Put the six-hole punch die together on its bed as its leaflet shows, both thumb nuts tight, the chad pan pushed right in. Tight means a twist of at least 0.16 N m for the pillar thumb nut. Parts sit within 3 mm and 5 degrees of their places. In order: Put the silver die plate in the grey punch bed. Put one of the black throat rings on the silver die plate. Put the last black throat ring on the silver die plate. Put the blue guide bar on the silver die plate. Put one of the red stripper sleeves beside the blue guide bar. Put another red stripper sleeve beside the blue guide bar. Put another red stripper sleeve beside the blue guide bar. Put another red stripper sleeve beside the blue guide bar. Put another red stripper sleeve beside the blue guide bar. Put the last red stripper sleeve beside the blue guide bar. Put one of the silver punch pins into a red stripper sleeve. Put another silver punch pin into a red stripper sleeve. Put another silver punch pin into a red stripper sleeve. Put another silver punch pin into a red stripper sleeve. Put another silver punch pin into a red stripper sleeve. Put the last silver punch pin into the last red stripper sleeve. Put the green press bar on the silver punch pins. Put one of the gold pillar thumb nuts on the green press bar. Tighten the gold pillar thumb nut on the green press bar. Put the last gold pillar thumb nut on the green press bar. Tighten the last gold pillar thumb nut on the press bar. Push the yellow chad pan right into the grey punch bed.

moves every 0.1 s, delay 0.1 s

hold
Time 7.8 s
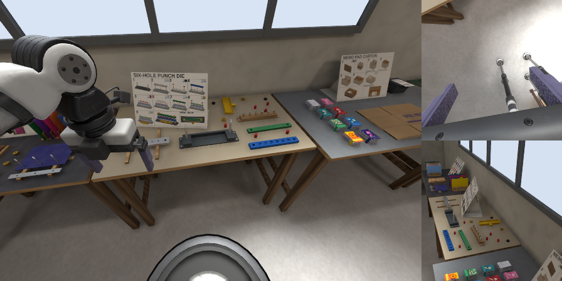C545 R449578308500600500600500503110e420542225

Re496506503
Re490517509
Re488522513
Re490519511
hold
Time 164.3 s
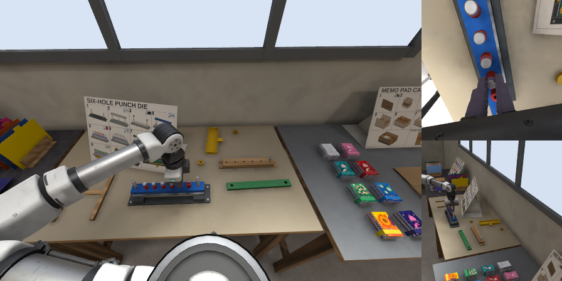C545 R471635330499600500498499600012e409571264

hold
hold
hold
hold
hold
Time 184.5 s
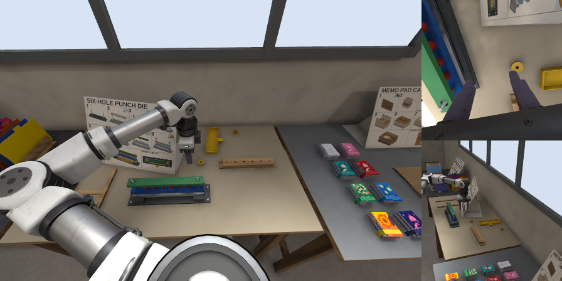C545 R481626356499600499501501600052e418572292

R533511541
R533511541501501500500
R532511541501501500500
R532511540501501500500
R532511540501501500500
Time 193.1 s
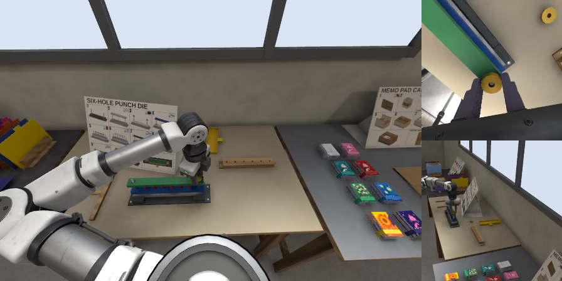C545 R488627330500600501553499585029e413579280

R500501501500555500500
R501501501500555500500e501494501
R501501501500555501500
R501501501500555501500
R501501501500555500500
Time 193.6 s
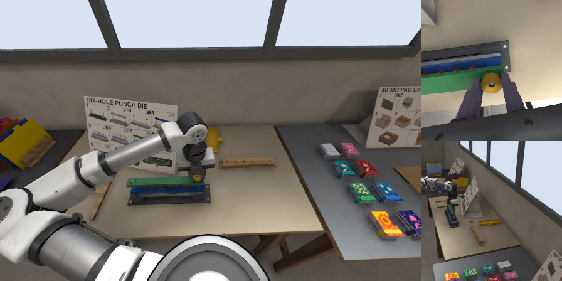C545 R488626330500600500600500501029e413579281

R501501501500555500500
R501501501501552500500
R501501501501533500500
R501501501500513500500
hold
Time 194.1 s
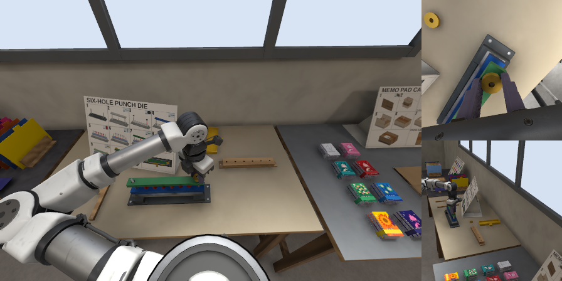C545 R487626330500600500572501430029e413583281

hold
R501501501500500500510
hold
hold
hold
R500500500501497500500
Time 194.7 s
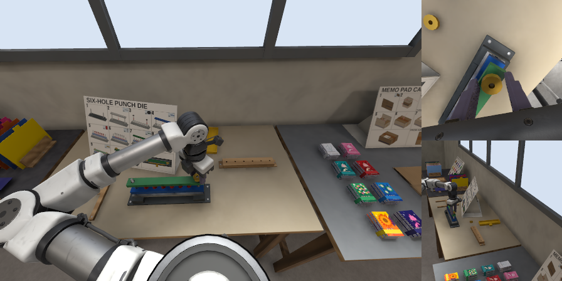C545 R488627330499600500571501430039e413583281

R500500500501479500500
R500500500500458500500
R500500500500448500500
R500500500500447500500
R500500500500447499500
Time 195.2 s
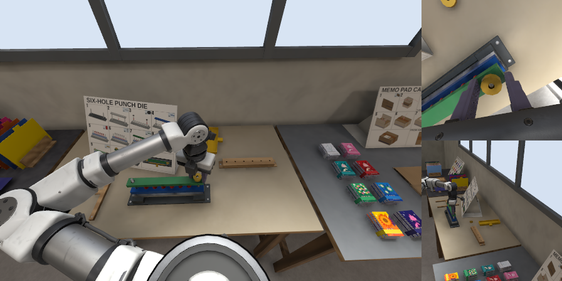C545 R488627330499600501596501473039e413580281

R500500500500447499500
R500500500500446500500
R500500500500446500500
R500500500500447500500
R500500500500447499500
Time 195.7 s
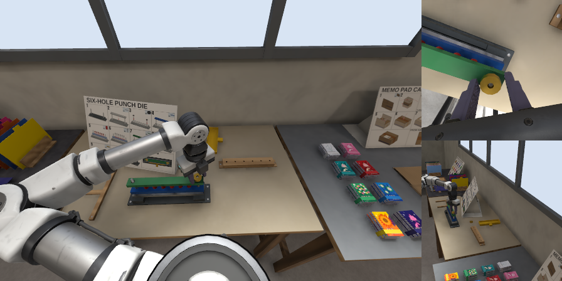C545 R488627330499600501576500565039e413575280

R500500500500446499500
R499500500500446500500
R500500500500447500500e501490499
R500500500500447500500
R500500500500447500500
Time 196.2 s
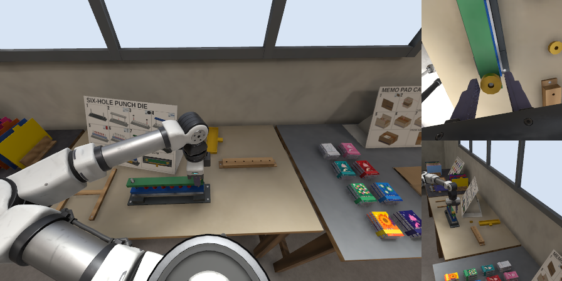C545 R488627330499600501489499599039e413569279

R500500500500446500500
R500500500500446500500
R500500500500447500500e500490497
R500500500500447500500
R500500500500447500500
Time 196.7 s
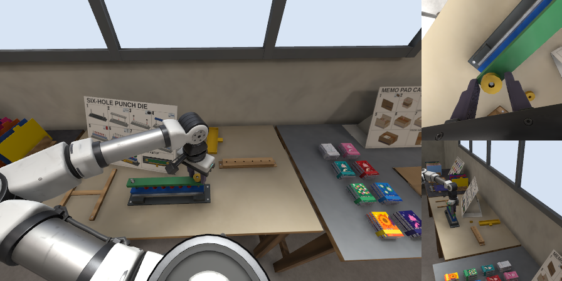C545 R488627330499600500411499546039e414562278

R500500500500446500500
R500500500501446500500
R500500499501447500500
R500500499500447500500
R500500500500447500500e500498500
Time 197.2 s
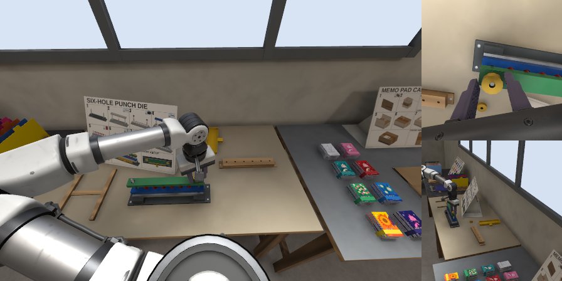C545 R488627330499600501413500451039e416554277

R500500501500450500500e497508501
R500500500500468500500
R500500500500488500500
hold
R500500500500500500461
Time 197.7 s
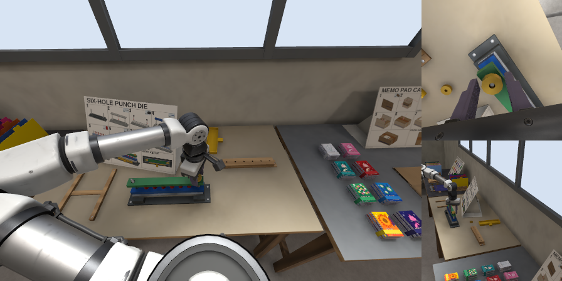C545 R488627330499600501462501407039e416554277

hold
hold
hold
hold
hold
R500500501500504500500
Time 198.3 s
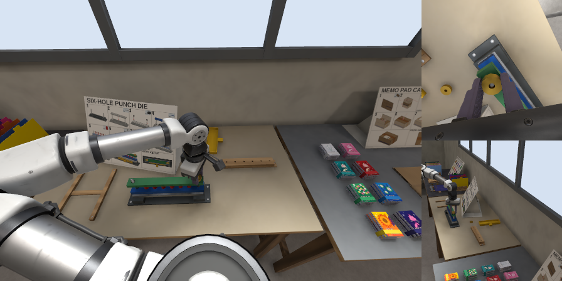C545 R488627330499600501462500407027e416554277

R500500501500522500500
R500500501500542500500
R500500501500552500500
R500500501500554500500e495519502
R500500501500555500500
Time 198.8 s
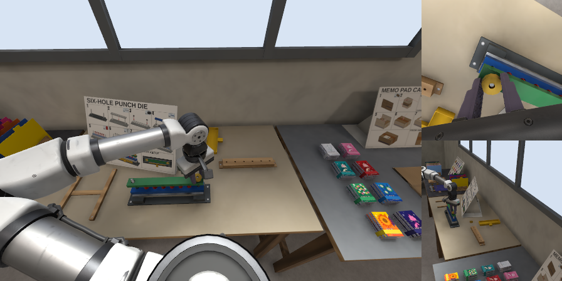C545 R488627330499600501417500445027e415558277

R500500501500555500500
R501500501500555500500
R501500501500555500500
R501500501500555500500
R501499501500555500500
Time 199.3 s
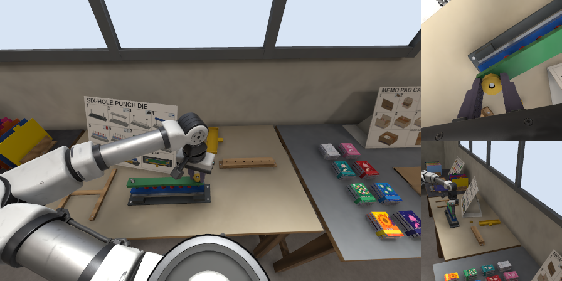C545 R487627330499600501408499540027e413566278

R501499501500555500500
R501499501500555500500
R501499501500555500500
R501499501500554500500
R502499501500554500500e500515505
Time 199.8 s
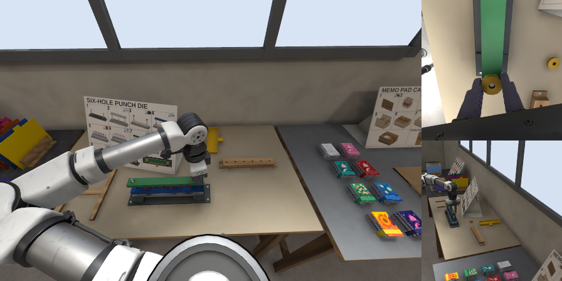C545 R487627330499600501483499599027e413572279

R502499501500555500500
R502499501500555500500
R501499501500555500500
R501499500500555500500
R501499500500555500500
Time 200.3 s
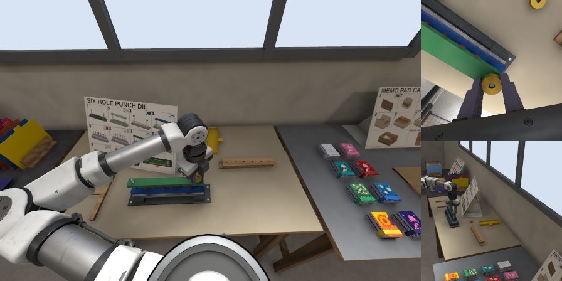C545 R487628330499600501573500568027e413578280

R501499500500555500500
R501499500500555500500
R501499500500555500500e501497501
R501499500500554500500e500489499
R501499500500554500500
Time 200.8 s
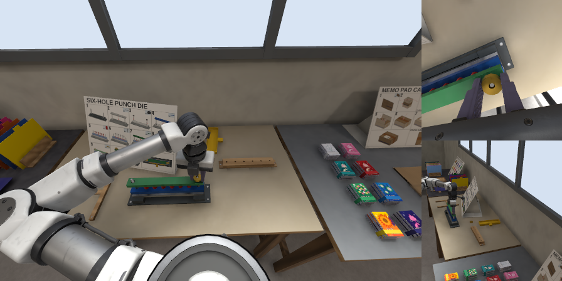C545 R488627330500600500597501475027e413580281

R501499500500551500500
R501499500500532500500
R500499500500512500500
hold
hold
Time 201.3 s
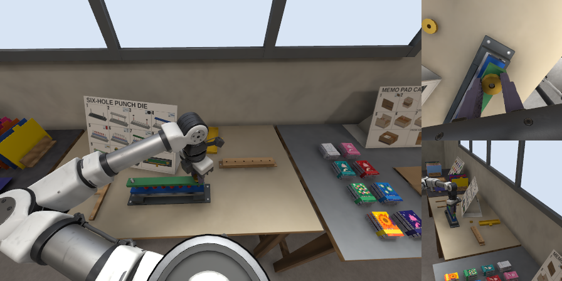C545 R488627330500600500567501426027e413580281

hold
hold
R501498500
hold
hold
R501498500500500500512
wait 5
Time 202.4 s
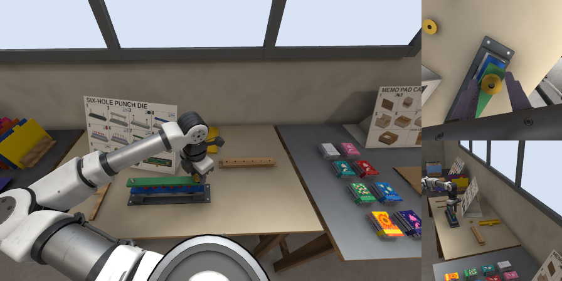C545 R488626330500600501567501426039e413580281

R499500500500488500500
R499500500500467500500
R500500500500452500500
R500500500500447500500
R500500500500447500500
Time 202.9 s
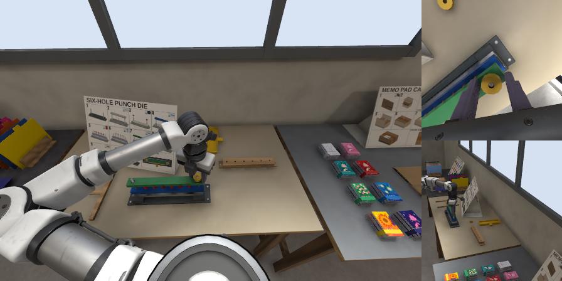C545 R488626330499600501595501468039e413578281

R500500500500447500500
R500500500500447500500
R500500500500446500500
R500500500500446499500
R500500500500447499500e500492497
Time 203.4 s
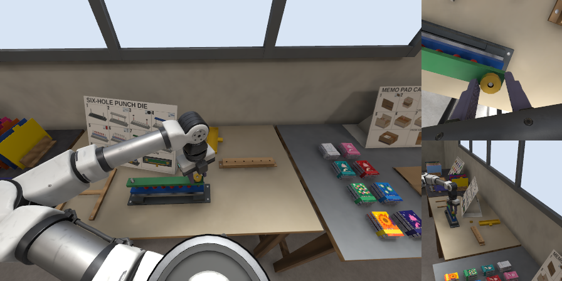C545 R488626330499600500579500561039e413571280

R500499500500447500500
R500500500500446500500
R500500500500446500500
R500500500500447500500
R500500500500447500500e501490498
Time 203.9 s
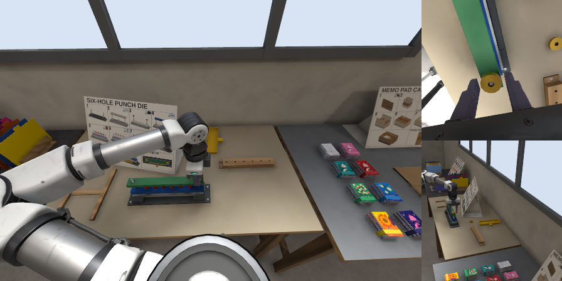C545 R488627330499600500494499600039e413566279

R500500500500447500500
R500500500500446500500
R500500500500446500500
R500500500500447500500
R500500500500447500500
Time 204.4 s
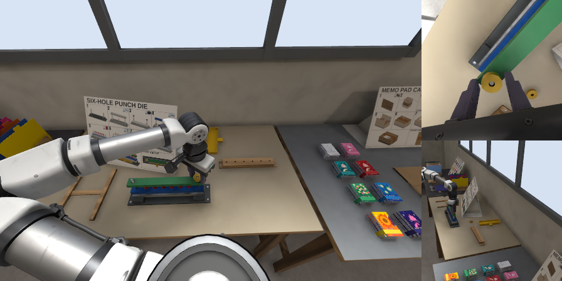C545 R488627330499600500413499550039e415559278

R500500500500447500500
R500500500500446500500e503488498
R500500500500446500500e499502500
R500500500500447500500e498504500
R500500500500459500500
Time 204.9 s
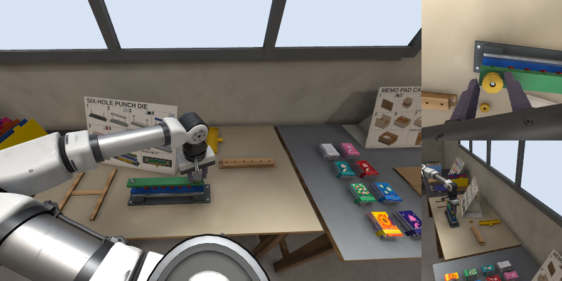C545 R488627330500600500410500456039e416553277

R500500499500479500500
hold
hold
R500500501500500500461
hold
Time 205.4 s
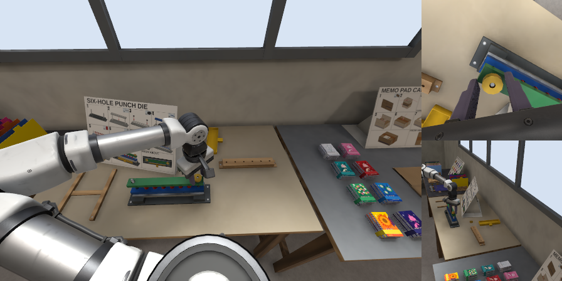C545 R488627330500600501426500433039e416553277

hold
hold
hold
hold
R501499501501512500500
R501499501501533500500
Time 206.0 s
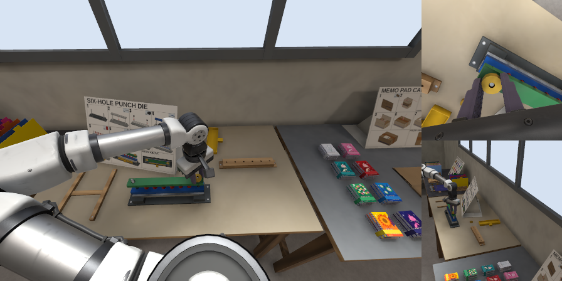C545 R488627330500600500426500432027e416553277

R501499501500548500500
R501499501501553500500
R501499501501554500500e495519502
R501499501500554500500
R501499501500554499500
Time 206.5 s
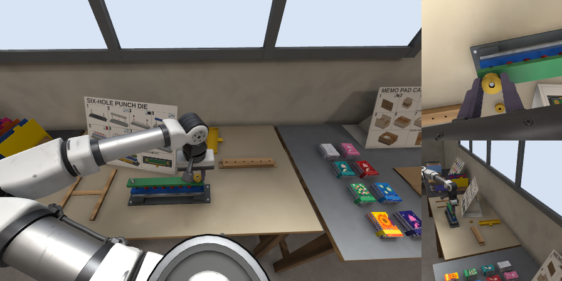C545 R487627330499600500400499505027e415559278

R501499501500554499500
R501499501500554500500
R501499501500554499500
R502499501500554499500
R502499501500554500500
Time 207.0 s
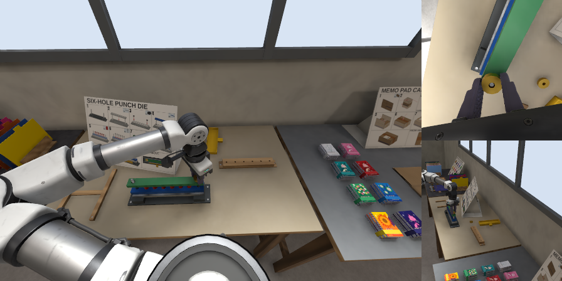C545 R487627330499600500448499585027e413567279

R502499501500554499500
R502499501500554499500
R501499501500554500500
R502499501500554500500
R502499501500554500500
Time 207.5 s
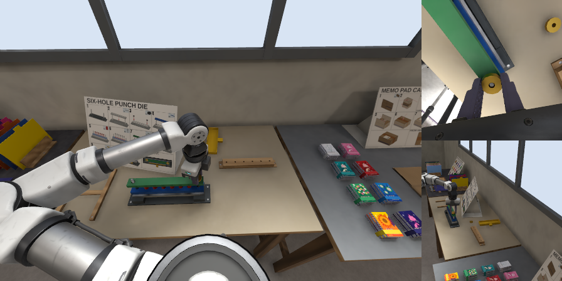C545 R487627330499600501541500591027e413573279

R502499501500554500500e499515503
R501499501500554500500
R501498501500554500500
R501498500500554500500
R501498501500554500500
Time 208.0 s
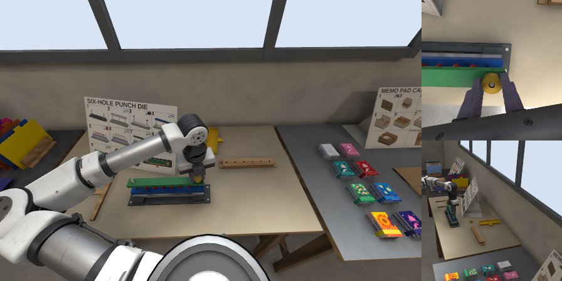C545 R487628330499600501598500517027e413579280

R501498501500554500500
R501498501500554500500
R501498501500542500500
R501498501500521500500
R501498501500507500500
